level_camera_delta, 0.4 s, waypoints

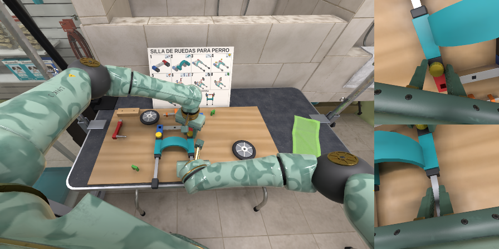R 19 569 271, -2 82 56, 100 0 4, 11. L 13 549 405, 1 100 -1, -89 1 45, 34. Base. Head 22 50. Camera 598, 0 77 64, 100 0 0

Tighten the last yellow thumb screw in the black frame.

R500500500500500500489 L500500501500404501500 B500500500 E499500
